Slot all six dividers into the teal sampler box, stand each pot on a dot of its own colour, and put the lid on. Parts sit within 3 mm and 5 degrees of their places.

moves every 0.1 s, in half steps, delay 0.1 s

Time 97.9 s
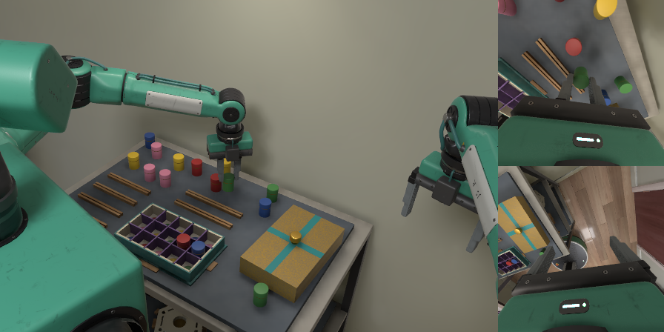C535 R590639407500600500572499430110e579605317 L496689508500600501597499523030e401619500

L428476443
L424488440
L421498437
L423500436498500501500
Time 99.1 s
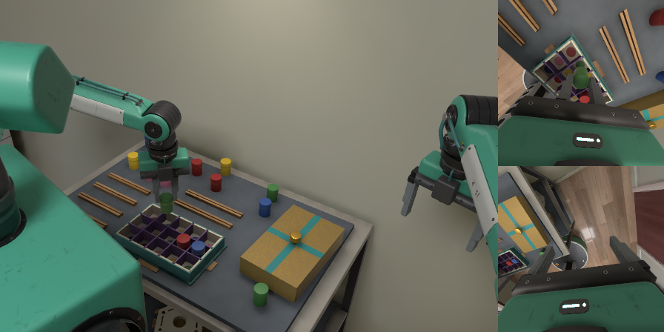C535 R590639407500600500572499430110e579606317 L460688479500600501597500523030e370619498

L499498498
hold
L497502499
L497522499
L499544498
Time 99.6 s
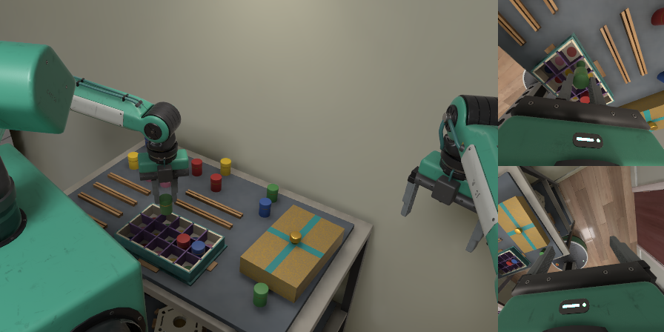C535 R590639407500600500572499430110e579606317 L460689479500600501597500523030e369620498

L499556498
L499554498
L497538499e507512501
L497520499500500500516e507502501
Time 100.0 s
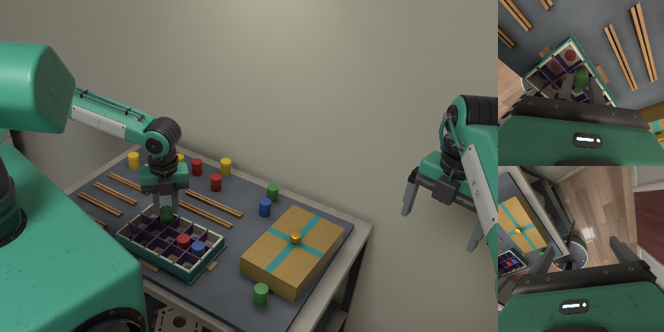C535 R590639407500600500572499430110e579606317 L460700479500600500597500523030e371624498

hold
hold
hold
L500494500
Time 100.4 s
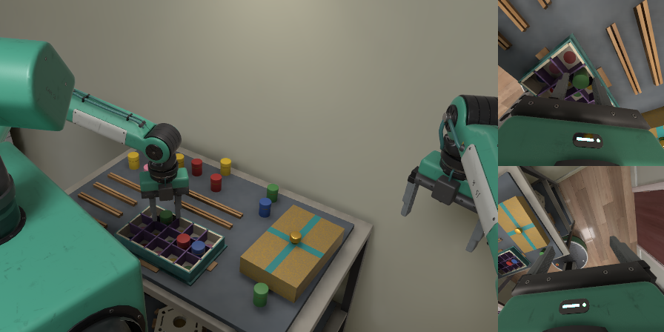C535 R590639407501600500572499430110e579605317 L460701479500600500597500523046e371624498

L499472507
L496452521
L491454552
L484470582
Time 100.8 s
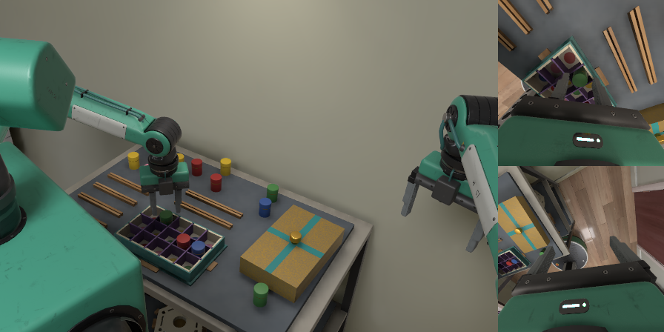C535 R590639407500600500572499430110e579605317 L460695482500600500597500523046e368622498

L483486602
L481494609
L480500612e490496498
L481500608502500499500e498494501
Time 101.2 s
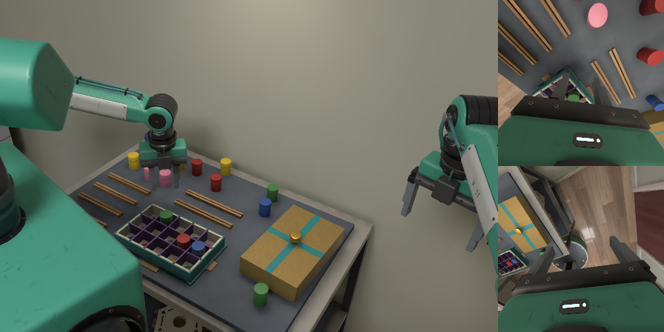C535 R590639407500600500572499430110e579605317 L456693503500600500597500523046e364621497

L485502592
L486508572
L492510545
L495512524
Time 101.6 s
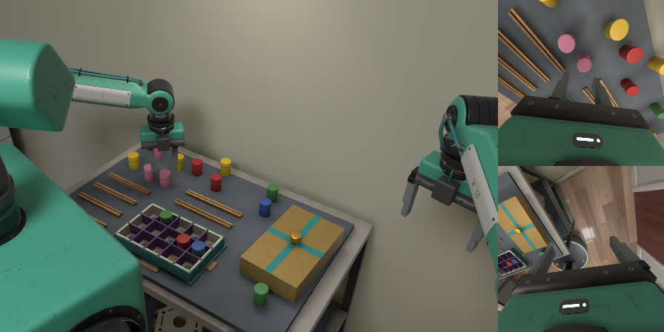C535 R590639407501600500572499430110e579605317 L453694520500600500597500523046e364621497

L499506507
hold
L499498498
hold
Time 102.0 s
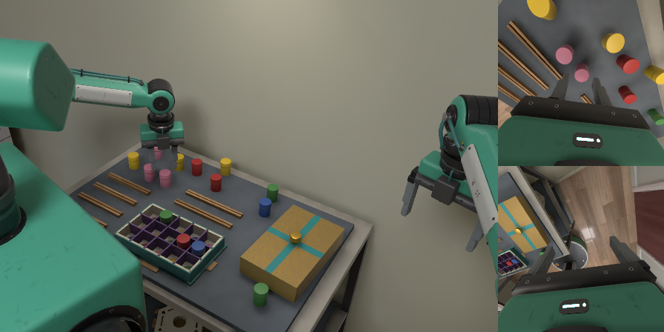C535 R590639407500600500572499430110e579605317 L453696524500600500597500523046e364622497

L499502498
L501518497
L503534497
L501532497
L499520498
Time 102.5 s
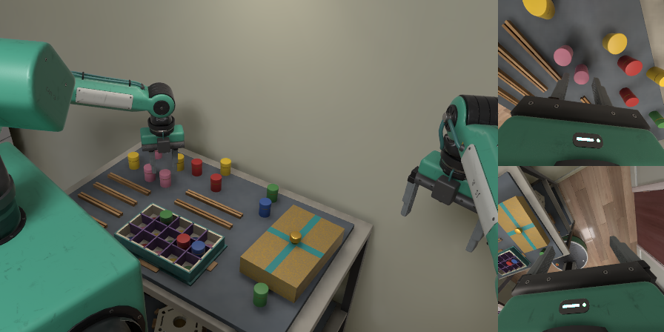C535 R590639407501600500572499430110e579605317 L453700523500600500597500523046e365623497

hold
L499502498
hold
L499498498500500500478
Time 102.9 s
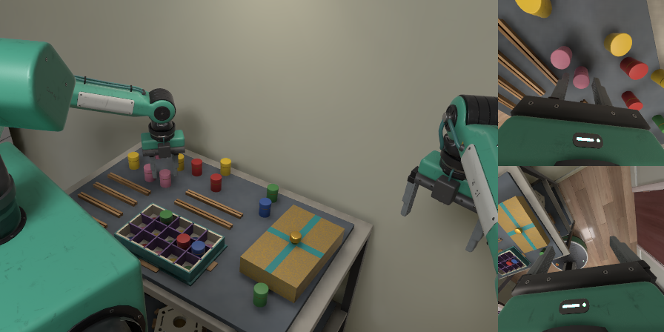C535 R590639407500600499572499430110e579605317 L453702523500600500597500523046e366624497

hold
hold
hold
L499486498
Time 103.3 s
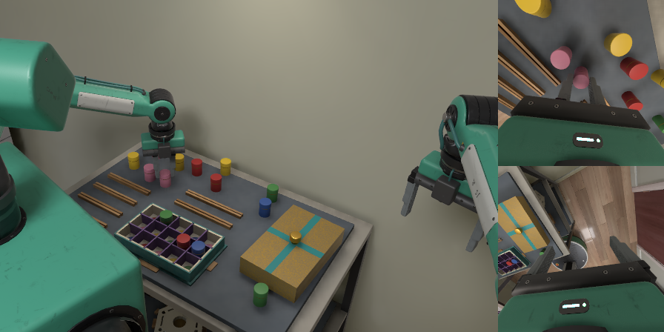C535 R590639407500600499572499430110e579605317 L453703523500600500597500523030e366624497

L501466497
L499442487500500500490
L495424469e486472498
L490426443e479470492
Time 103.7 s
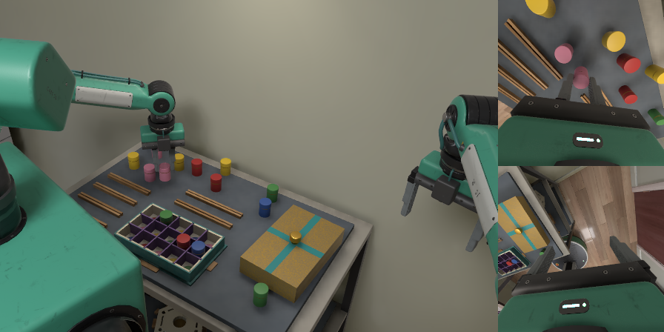C535 R590639407500600499572499430110e579605317 L453695522500600500597500523030e364623497

L485446414
L481472395
L479486386
L480496384
